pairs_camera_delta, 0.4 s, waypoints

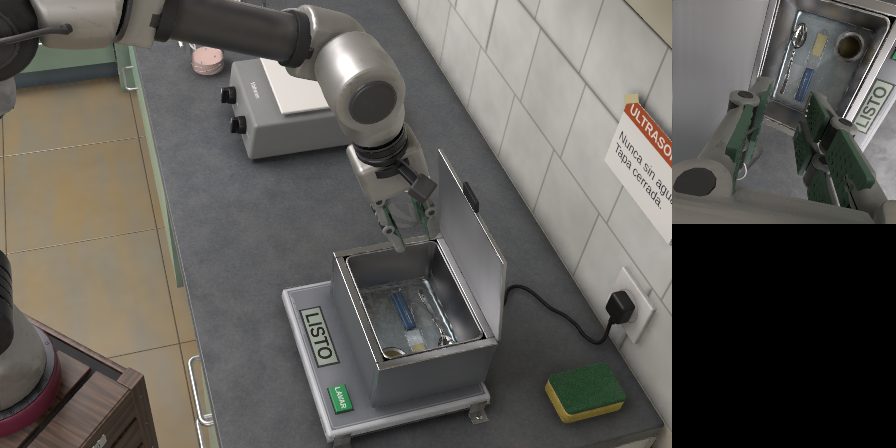R 94 -1 1057, 28 62 74, -92 40 1, 32. Camera 1890, 5 -69 -72

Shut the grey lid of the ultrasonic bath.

position x=+19 y=-68 z=-74 rotation rx=+0.3 ry=+6.1 rz=-5.1
